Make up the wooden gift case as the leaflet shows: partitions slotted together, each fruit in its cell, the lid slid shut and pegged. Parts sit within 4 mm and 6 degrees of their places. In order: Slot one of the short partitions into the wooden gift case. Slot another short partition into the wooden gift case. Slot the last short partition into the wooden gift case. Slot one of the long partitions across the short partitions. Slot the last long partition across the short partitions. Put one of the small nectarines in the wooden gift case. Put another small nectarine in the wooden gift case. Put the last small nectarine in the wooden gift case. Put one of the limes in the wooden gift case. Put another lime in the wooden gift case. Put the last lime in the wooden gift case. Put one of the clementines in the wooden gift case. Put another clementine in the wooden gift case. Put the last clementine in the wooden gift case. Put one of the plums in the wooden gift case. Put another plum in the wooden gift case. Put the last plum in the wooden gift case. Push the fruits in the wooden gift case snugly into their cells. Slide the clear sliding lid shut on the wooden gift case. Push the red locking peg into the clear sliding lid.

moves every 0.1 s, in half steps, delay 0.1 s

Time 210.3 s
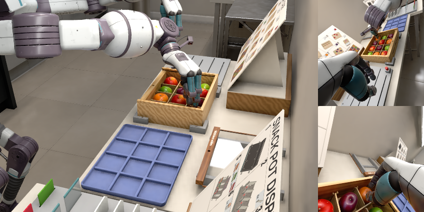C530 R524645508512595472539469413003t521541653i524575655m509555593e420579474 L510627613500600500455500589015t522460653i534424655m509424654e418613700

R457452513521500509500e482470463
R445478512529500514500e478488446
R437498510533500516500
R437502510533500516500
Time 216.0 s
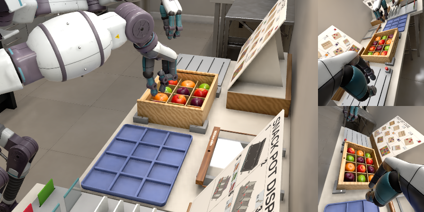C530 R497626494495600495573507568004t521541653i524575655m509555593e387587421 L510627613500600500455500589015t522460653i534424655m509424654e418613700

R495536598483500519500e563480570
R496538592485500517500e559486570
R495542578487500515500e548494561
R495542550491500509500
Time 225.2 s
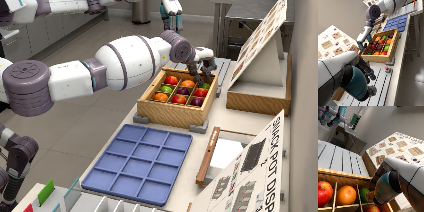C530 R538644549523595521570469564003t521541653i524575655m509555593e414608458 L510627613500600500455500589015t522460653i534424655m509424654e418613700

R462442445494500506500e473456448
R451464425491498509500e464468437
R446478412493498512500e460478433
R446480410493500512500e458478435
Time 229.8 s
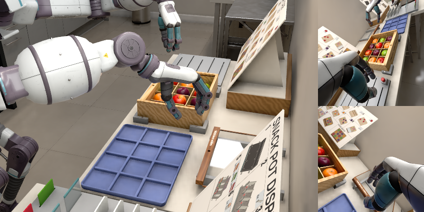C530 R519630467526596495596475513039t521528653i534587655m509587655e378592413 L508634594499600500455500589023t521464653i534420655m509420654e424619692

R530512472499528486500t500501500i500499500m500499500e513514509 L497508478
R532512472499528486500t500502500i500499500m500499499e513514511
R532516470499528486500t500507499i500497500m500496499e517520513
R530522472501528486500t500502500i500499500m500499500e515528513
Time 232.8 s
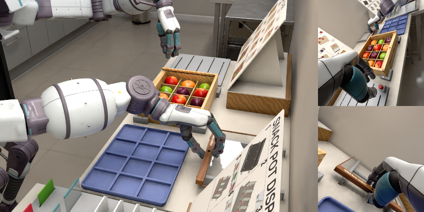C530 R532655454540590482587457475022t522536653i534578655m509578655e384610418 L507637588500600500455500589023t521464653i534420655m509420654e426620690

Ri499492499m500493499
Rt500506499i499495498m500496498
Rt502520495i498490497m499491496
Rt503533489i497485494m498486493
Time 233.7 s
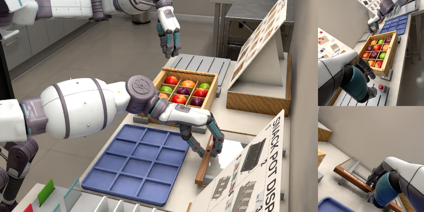C530 R532655454540590482586456475016t522538653i535574655m510574655e384610418 L507637588500600500455500589023t521464653i534420655m509420654e426620690

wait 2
R502498500
R502488500
R502474500
R500462500
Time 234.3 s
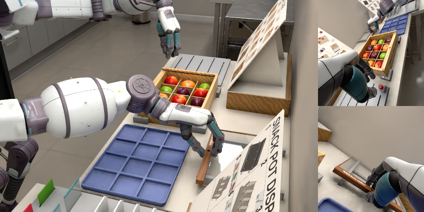C530 R532654454540590482587457475015t521538653i535573655m510574655e384610418 L507637588500600500455500589023t521464653i534420655m509420654e426620690

R498458500
R498462500
R500476500
Re500490500
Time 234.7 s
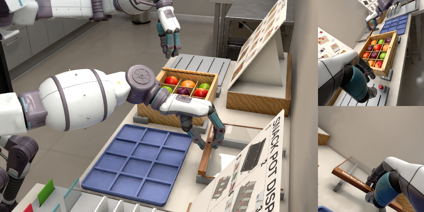C530 R532647454539590482587457475015t521538653i535573655m510574655e384607418 L507637588500600500455500589023t521464653i534420655m509420654e426620690

hold
hold
R500482502502502498500
R498462504504506498500
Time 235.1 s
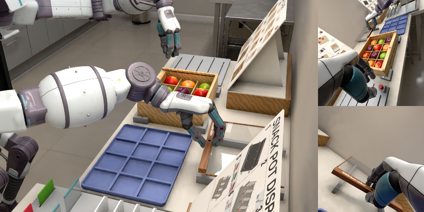C530 R532646454539590482587457475015t521538653i535573655m510574655e384605418 L507637588500600500455500589023t521464653i534420655m509420654e426620690

R483452521504506498500
R463458542502506498500t506534487e494480494
R446472560e489486489
R433486574500502500500e491494491
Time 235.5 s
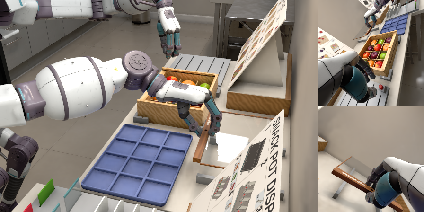C530 R529638459539591483586458471015t521538653i535572655m510574655e383603417 L507637588500600500455500589023t521464653i534420655m509420654e426620690

R428500579e492502493
R428500581e494502496
R426502583e500500500
R426500583e506500504
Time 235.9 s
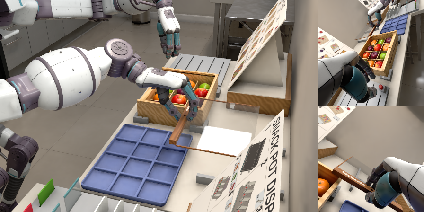C530 R514637474539590483585457470015t521538653i535573655m510574655e381602416 L507637588500600500455500589023t521464653i534420655m509420654e426620690

R428500583e508504507
R428500581e513502511
R428500581e517500513
R426500581e523502520
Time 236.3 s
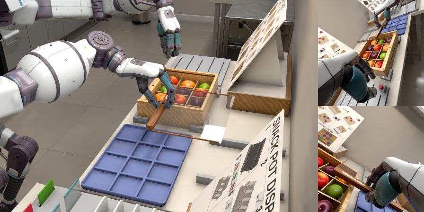C530 R499636492539590483585457470015t521538653i535573655m510574655e383603417 L507637588500600500455500589023t521464653i534420655m509420654e426620690

R426498583e526500524
R426500585e532500528
R428502583e536502532
R428502583e540504537
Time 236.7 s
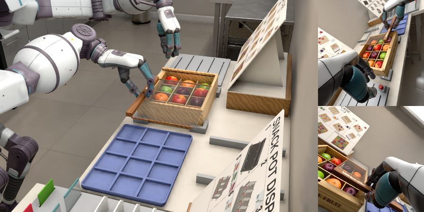C530 R483636508539590483585457470015t521538653i535573655m510574655e388603421 L507637588500600500455500589023t521464653i534420655m509420654e426620690

R428500581e543504543
R426500583e549506551
R426500583t507534487e552506560
R426500583e554506566
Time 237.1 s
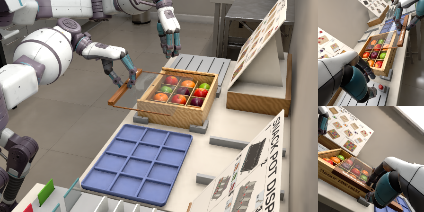C530 R468637525539591484585458470015t521538653i535573655m510574655e396604430 L507637588500600500455500589023t521464653i534420655m509420654e426620690

R428500583e555490572
R428498585e559446578
R430496581e556388584
R435498576e550358596
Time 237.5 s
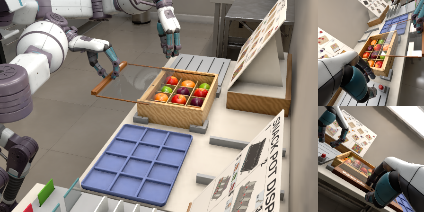C530 R453637542539591484585458470015t522538653i535573655m510574655e407601444 L507637588500600500455500589023t521464653i534420655m509420654e426620690

R444512562e538382591
R457528547e529430578
R474534526e516452555 Le500500500
R489532511500500500500e508460535
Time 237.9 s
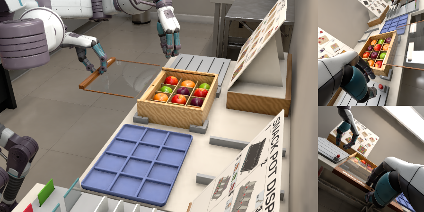C530 R441640556539590483585457470015t522538653i535573655m510574655e416578462 L507637588500600500455500589023t521464653i534420655m509420654e426620690

R498516502e501468518
Re500486504
hold
hold
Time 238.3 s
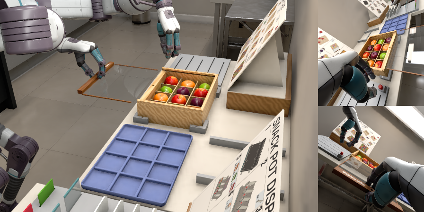C530 R440644557539591483585458470015t522538653i535573655m510574655e416572467 L507637588500600500455500589023t521464653i534420655m509420654e426620690

R504498504498498500500e500488504
R507494509498496500500e497472510
Re497474508
hold
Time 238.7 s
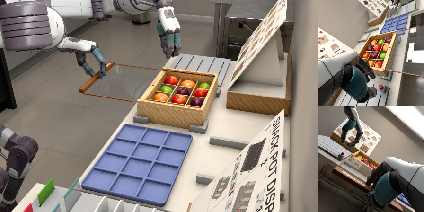C530 R440644558539591483586458471015t522538653i535573655m510574655e416569468 L507637588500600500455500589023t521464653i534420655m509420654e426620690

hold
hold
hold
hold
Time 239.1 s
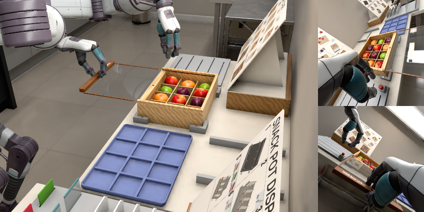C530 R440644558539591483586458472015t522538653i535573655m510574655e416568468 L507637588500600500455500589023t521464653i534420655m509420654e426620690

R504500498e498486500
R510500495e494474502
R514498495e494472502
R514498495e494474502
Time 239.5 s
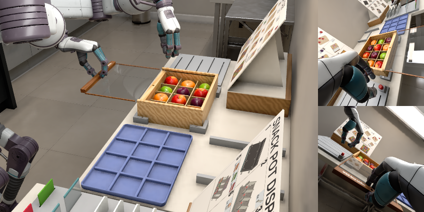C530 R442644557539591483586458472015t522538653i535573655m510574655e415566469 L507637588500600500455500589023t521464653i534420655m509420654e426620690

R514498495e494478500
R513502493e494488496
R520498493
R525498492
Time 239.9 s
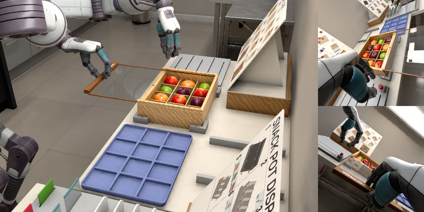C530 R445644556539591483586458472015t522538653i535573655m510574655e414562468 L507637588500600500455500589023t521464653i534420655m509420654e426620690

R529498490
R535500488
R545500485e491496479
R557498482e492512469 L500504498
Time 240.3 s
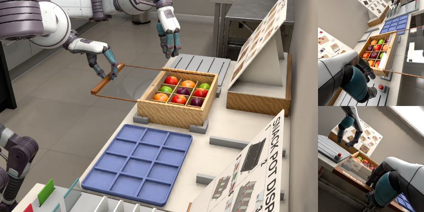C530 R452644554538591483586458472015t522538653i535573655m510574655e413562465 L507637588500600500455500589023t521464653i534420655m509420654e426620690

R564498478e492520467 L498516494
R568500475e492512475 L497530490
R570500477e491502479 L493544489
R572496477e491502479 L495542490
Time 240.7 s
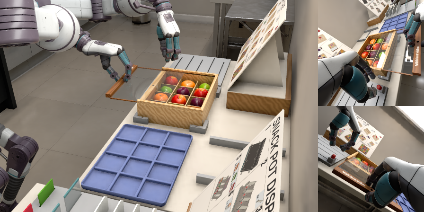C530 R466644549538591483586458472015t522538653i535573655m510574655e411565460 L506641586499600500455500589023t521464653i534420655m509420654e426621690

R570498477e493506482 L496540494
R570498477e495502488 L498538496
R570500477e497502492 L500532498
R566498478e498506494 L500526500
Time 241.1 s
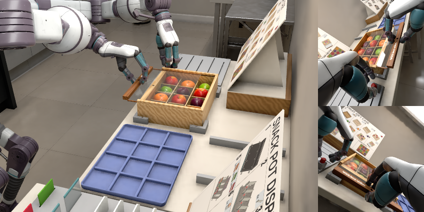C530 R481644545538591483586458472015t522538653i535573655m510574655e410565457 L506649585500600500455500589023t521464653i534420655m509420654e424624691

R549498483e499508492 L500518500
R533500488e500504498 L500506500
R523500492e500504498
R518500493e500500500
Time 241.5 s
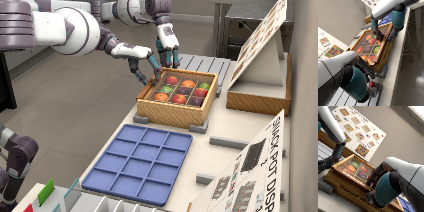C530 R491644541538591483586458472015t522538653i535573655m510574655e410566456 L506652585500600500455500589023t521464653i534420655m509420654e424625691

R510500497
hold
hold
hold
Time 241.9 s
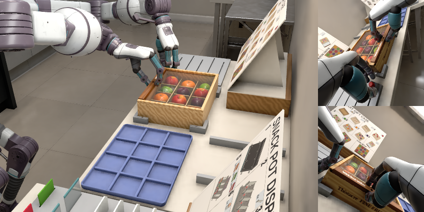C530 R492644541538591484586458472015t522538653i535572655m510573655e410566456 L505652585500600500455500589023t521464653i534420655m509420654e424625691

Rt506532488i495483492m498484492 Li500501500
Rt503516496i498492497m499492497 Lt500497500i500504500m500504500
Rt501500500i501500500m500500501 Lt500496500i500505500m500505500
Rt500499500i501500500m500501500 Li500506500m500505500
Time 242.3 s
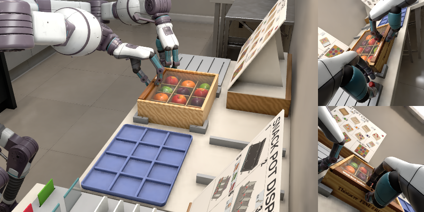C530 R492644541538591483586458472016t522537653i534573655m510574655e410566456 L505652585500600500455500589020t522463653i534422655m509422655e424625691

Ri500501500 Lt500497500i500506500m500505500
R502502500t500500499m500501499 Lt500497500i500506500m500505500
R502502500500500500500i500502500m500502500 Li500506500m500505500
Rt500497500i500506500m500506500 Lt500497501i500506500m500505500
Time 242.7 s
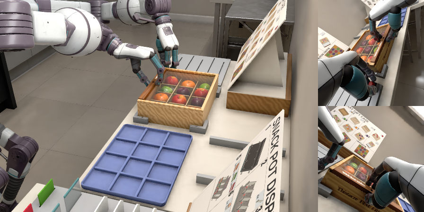C530 R493644541539591483586458472020t522534653i535574655m510575655e410566456 L505652585500600500455500589009t522459653i534429655m509428655e424625691

Rt500495500i500509499m499508499 Lt500501500i500502499m500501499
Ri499507499m499506499 Lt500497499i499501499m500501499
Rt500498500i499503500 Lt500495498m500501499
Rt500502500 Lt500493498i499501499m500502499
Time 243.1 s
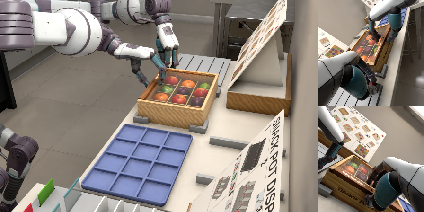C530 R493644541539591483586458472033t521530653i534583654m509583654e410567456 L506652585500600500455500589007t522458653i534433654m509429654e424625691

Rt500503500 Lt500495498
Rt500503501 Lt500495499i500503499m500504499
Rt500502500m500499500
hold
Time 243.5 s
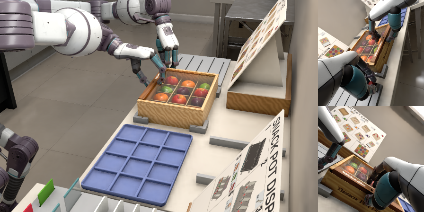C530 R493644541539591483586458472030t522532653i534582655m509583654e410567456 L505652585500600500455500589005t522457653i534433654m509430655e424625691

hold
R500496498t500501500 L500498500
R500478498 L500486500
R497458492500496500500t499502500 L500472500
R484448467502488504500e458466445 L500462500
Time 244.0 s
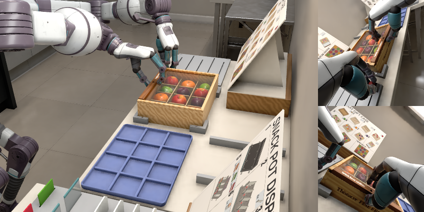C530 R493643541539591483586458472029t522533653i534582655m509582654e409566455 L506651585500600500455500589005t522457653i534433654m509430655e424625691

R470452436501478510500e430464409 L498458500
R462462413501472512500t501500500e407470386 L496438496
R458474403503468514500t500499500e392484376 L495424488
R457480401505466516500e384492382 L489436457t500494498m499504498
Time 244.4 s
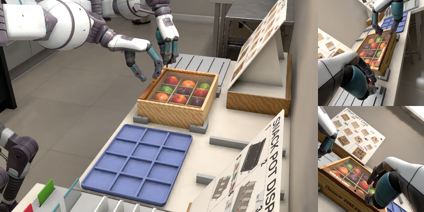C530 R488633530536593488591463484027t521534653i534582655m509582654e397559439 L505642585500600499455500589005t522457653i534433654m509430655e425622690

R456480403505466516500e379496392 L479460424i500501500
R458478403503466514500 L473484402t500493498
R458480403503466514500e384528410 L469496398t500495499
R458482407505466516500e389530422 L469500396
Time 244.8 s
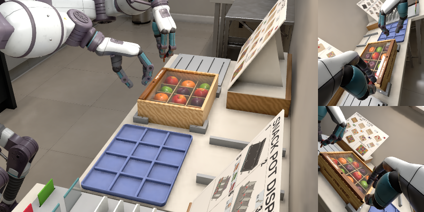C530 R478629510528596497596473506028t521534653i534582655m509582654e373558417 L502632571500600500455500589004t522456653i534433654m509430655e433621681

R462484413505468514500e402534437 L469500396t500494499
R473484432503476510500e429534455 L469502400
R481492455501484508500 L472504408i499502500m500505498
R491496479 L481510431t499493498
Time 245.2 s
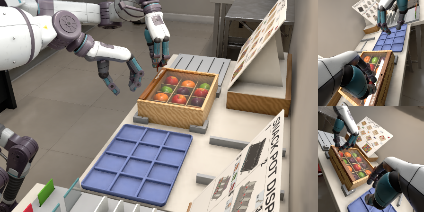C530 R470625493519598504594481527028t521534653i534582655m509582654e353565403 L495632549499600500455500589004t522456653i534433654m509430655e441623668

R499498492502498502500 L489516459i499503499
R500500500 L493512483t499494498i500502499
L496506496
hold
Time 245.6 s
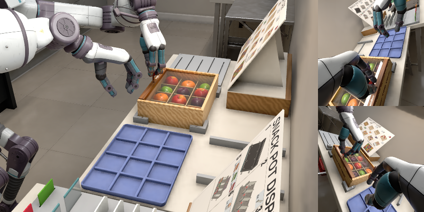C530 R469625490517598505594482530028t521534653i534582655m509582654e350566402 L492634539499600500455500589004t522456653i534434654m509430655e445625660

hold
hold
L502500500498500500500
L502500502496500498500
L502502502494500498500
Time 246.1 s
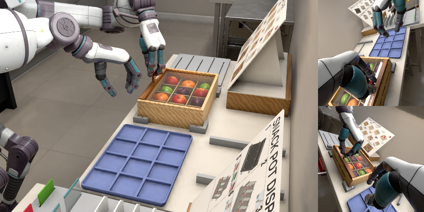C530 R469625490517598505594483530028t521534653i534582655m509582654e350566402 L492634539500600499455500589004t522456653i534434654m509430655e445625660

L500502504494500498500
L502504502494500498500
L502504502
L500506502498500500500
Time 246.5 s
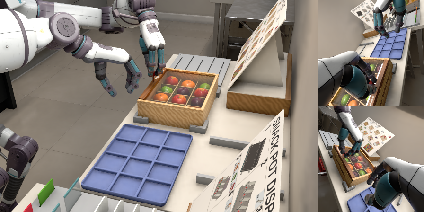C530 R469625490517598505594483530028t521534653i534582655m509582654e350566402 L492635539502600495455505589004t522456653i534434654m509430655e443627663

L500508500
L500512500
L500512500
L500514500
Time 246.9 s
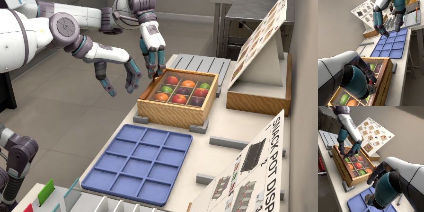C530 R469625490517598505594483530028t521534653i534582655m509582654e350566402 L492636539502600494455506589004t522456653i534434654m509430655e442628663

L498516500
L498518500
L500516500
L500510500e500498504
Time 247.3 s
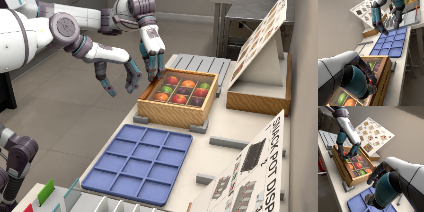C530 R469625490517598505594483530028t521534653i534582655m509582654e350566402 L492640539502600495455506589004t522456653i534434654m509430655e441629664

hold
L500500500
hold
Lt499495499i499501500m500504498
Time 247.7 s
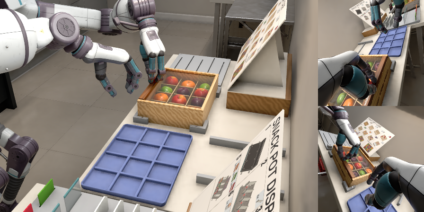C530 R469625490517598505594483530028t521534653i534582655m509582654e350567402 L492641539502600495455506589004t522456653i534434654m509430655e441629665

Lt500498500i500501500m500501500
Lt500501500i500499500m500499500
hold
Lt500501500i500499500m500499500
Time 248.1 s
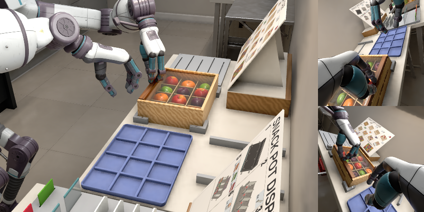C530 R469625490517598505594483530028t521534653i534582655m509582654e350567402 L492641539502600494455506589006t522457653i534433655m509429655e441629665

Lt500501500i500498500m500499500
Lt500503500i500496500m500497500
Lt500507499i501489500m500492499
Lt500507500i500489500
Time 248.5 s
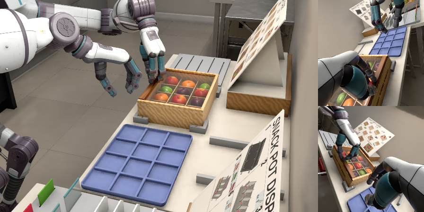C530 R469625490517598505594483530028t521534653i534582655m509582654e350567402 L492641539502600495455506589011t522459653i534430654m509427655e441629665

Lt500504500i500493500m500495500
L500496500t500500501
L500480500t500499500i499500500
L500462504
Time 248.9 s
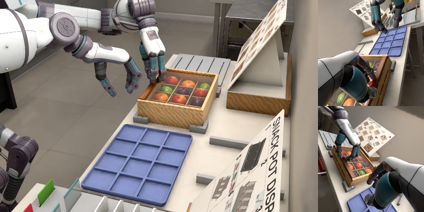C530 R469625490517598505594483530028t521534653i534582655m509582654e350567402 L492640540502600495455506589023t522464653i534421654m509420655e441629665

L501444520
L501436542m500501500
L502438566
L503452580
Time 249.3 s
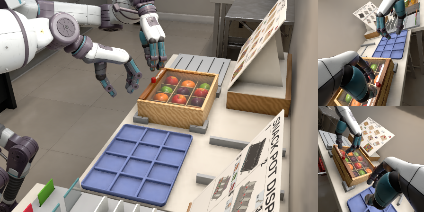C530 R469625490517598506594482530028t521534653i534582655m509582654e350567402 L492629545502600494455506589022t522464653i533421654m509420655e442625666

L504460582e470472558
L503464576
L502472558
L501482538
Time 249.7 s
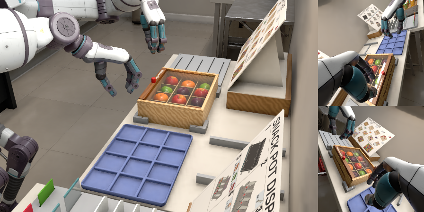C530 R469625490517598505594482530028t521534653i534582655m509582654e350566402 L493620562502600494455506589022t522464653i533421654m509421655e436619678

L501492518
hold
hold
hold
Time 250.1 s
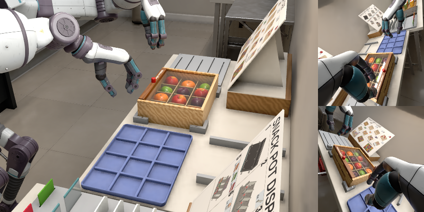C530 R469625490517598505594483530028t521534653i534582655m509582654e350566402 L493619565502600494455506589022t522464653i533421654m509421655e434618681

hold
hold
hold
hold
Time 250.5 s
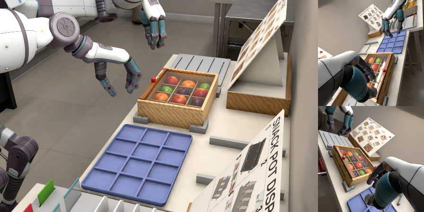C530 R469625490517598505594483530028t521534653i534582655m509582654e350566402 L493619566502600495455506589022t522464653i533421654m509421655e434618681

hold
